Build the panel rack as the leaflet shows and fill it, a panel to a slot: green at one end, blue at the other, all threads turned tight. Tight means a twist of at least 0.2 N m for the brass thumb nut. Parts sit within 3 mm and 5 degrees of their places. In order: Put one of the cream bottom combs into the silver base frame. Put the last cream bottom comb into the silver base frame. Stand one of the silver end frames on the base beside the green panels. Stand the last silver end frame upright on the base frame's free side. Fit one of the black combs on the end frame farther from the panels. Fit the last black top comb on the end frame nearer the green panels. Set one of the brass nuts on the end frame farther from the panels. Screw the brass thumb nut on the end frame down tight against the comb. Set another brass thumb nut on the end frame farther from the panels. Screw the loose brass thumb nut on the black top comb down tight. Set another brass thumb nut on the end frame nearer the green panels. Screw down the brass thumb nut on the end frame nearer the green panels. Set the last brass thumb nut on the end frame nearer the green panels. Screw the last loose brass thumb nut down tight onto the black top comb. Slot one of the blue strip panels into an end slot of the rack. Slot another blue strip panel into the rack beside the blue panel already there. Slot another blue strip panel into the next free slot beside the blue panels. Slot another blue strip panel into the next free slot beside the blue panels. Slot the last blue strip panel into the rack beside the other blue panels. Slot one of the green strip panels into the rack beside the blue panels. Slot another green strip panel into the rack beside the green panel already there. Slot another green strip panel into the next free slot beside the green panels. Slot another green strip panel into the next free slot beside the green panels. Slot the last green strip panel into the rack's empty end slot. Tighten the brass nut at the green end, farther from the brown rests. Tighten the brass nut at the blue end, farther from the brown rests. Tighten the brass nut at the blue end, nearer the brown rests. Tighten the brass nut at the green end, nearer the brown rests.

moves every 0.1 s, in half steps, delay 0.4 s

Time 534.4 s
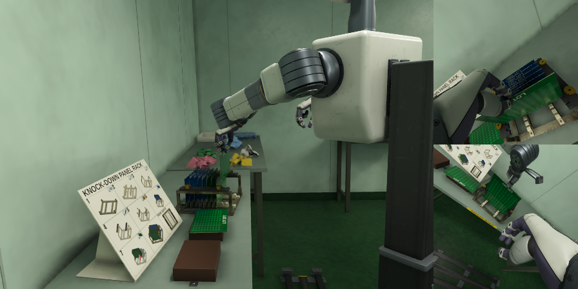C509 R600536607500600500400500509011t515534624i523560625m506560625r490540566l478539559e700491577 L505560603493600505598507481000t515460624i524449625m507448625r490457556l478458551e509512516

L502504501498498499500
L502508501
L502512501499498502500
L502512501
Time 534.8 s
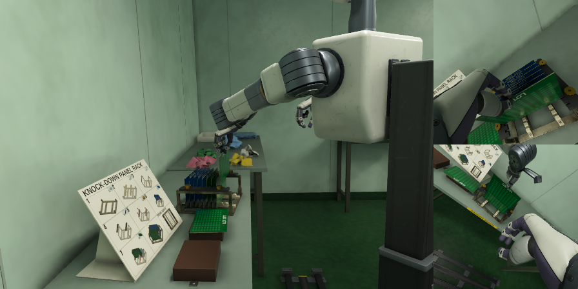C509 R601536607500600500400500509011t515534624i523560625m506560625r490540566l478539559e700491576 L505561603493600506598508481000t515460624i524449625m507448625r490457556l478458551e508513515

L501510498t504479491m499508496
L499506497
L497506501497500501500
L499506504494500501500
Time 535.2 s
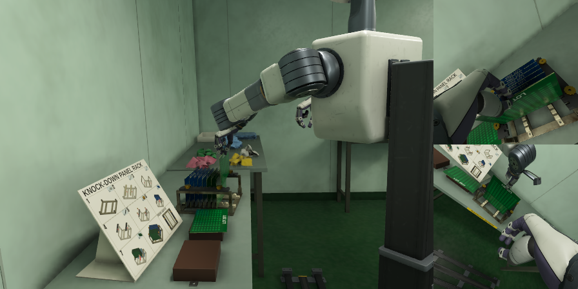C509 R601536607500600500400500509011t515534624i523560625m506560625r490540566l478539559e700491577 L505562603493600505598508482000t515460624i524449625m507448625r490457556l478458551e509513516

L504506508494500501500e516488516
L508504506494500501500e511484512
L505502503
hold
